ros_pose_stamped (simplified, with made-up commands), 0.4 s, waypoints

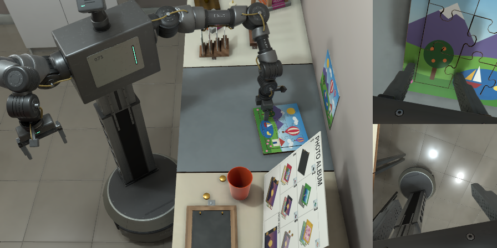R 414 -367 1418, 0 0 -100, 0 -100 0, 110. L 356 573 921, 0 0 -100, 91 -41 0, 61. Base. Camera 1416 -296 2557, -57 25 -78, 49 87 -8
right_pose: {position: {x: 0.4135, y: -0.3665, z: 1.4184}, orientation: {x: 1.000, y: 0.000, z: 0.000, w: 0.000}}
right_gripper: {position: 0.1100}
left_pose: {position: {x: 0.3557, y: 0.5733, z: 0.9212}, orientation: {x: 0.840, y: 0.542, z: 0.000, w: 0.001}}
left_gripper: {position: 0.0615}
base: {forward: 0.0000, left: 0.0000, turn_left: 0.000}

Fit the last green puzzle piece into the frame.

left_pose: {position: {x: 0.3549, y: 0.5730, z: 0.9280}, orientation: {x: 0.840, y: 0.543, z: 0.000, w: 0.001}}
left_gripper: {position: 0.0705}
